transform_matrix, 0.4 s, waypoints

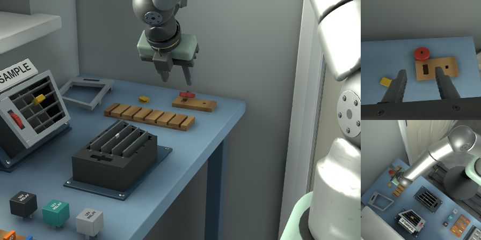R 478 -468 71, 2 -57 -82, -100 -4 1, 46. Base. Camera 40 609 487, 34 -85 -41, -93 -38 2
matrix: 0.033 -0.999 0.016 0.478 -0.818 -0.036 -0.574 -0.468 0.574 0.006 -0.819 0.071; gripper: 0.046
base: 0.000 0.000 0.000

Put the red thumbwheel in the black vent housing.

matrix: 0.042 -0.999 0.024 0.476 -0.817 -0.048 -0.574 -0.518 0.575 0.005 -0.818 0.065
